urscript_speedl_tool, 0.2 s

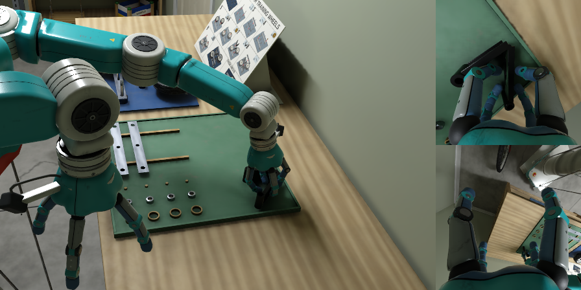R -124 503 439, -1 100 0, 12 0 99, 126, tips 0 -73 123, 72 0 123, 0 72 123, -72 0 123. L 191 789 876, 24 97 -4, 93 -21 29, 35, tips 0 24 123, 24 0 123, 0 -24 123, -24 0 123. Base. Camera 1677, 5 61 79, 100 -9 0

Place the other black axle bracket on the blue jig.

speedl(in_tool([0.000, 0.000, 0.000, 0.00, 0.00, 0.00]), a=5) # right
rq_move(0) # right
set_thumb([0.000, 0.000, 0.000]) # right
set_index([0.000, 0.000, 0.000]) # right
set_middle([0.000, 0.000, 0.000]) # right
set_ring([0.000, 0.000, 0.000]) # right
speedl(in_tool([0.000, 0.000, 0.000, 0.00, 0.00, 0.00]), a=5) # left
rq_move(198) # left
set_thumb([0.000, -0.026, 0.002]) # left
set_index([-0.022, 0.000, 0.000]) # left
set_middle([0.000, 0.019, 0.000]) # left
set_ring([0.022, 0.000, -0.001]) # left
set_base([0.000, 0.000, 0.00])
